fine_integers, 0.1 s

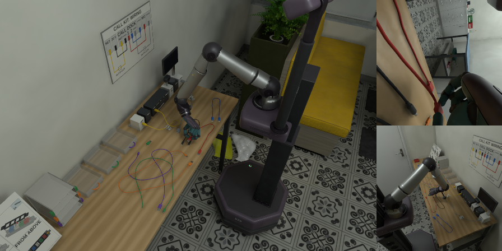R 378 276 871, -6 65 -76, -100 -4 4, 5, tips 17 33 106, 18 59 108, 6 45 63, -10 42 56, -22 42 51. Base. Camera -123 1251 2112, 32 -62 -72, -88 -47 0
37839,27588,87108,-18471,18032,7291,453,1738,3266,10647,1809,5948,10810,636,4490,6257,-1000,4212,5606,-2179,4197,5090,0,0,0

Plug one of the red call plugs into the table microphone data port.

40822,22418,89208,-16693,19296,6722,0,1762,3814,10344,1909,5287,10493,637,4493,6241,-1005,4256,5566,-2099,4168,5081,26,-5,0
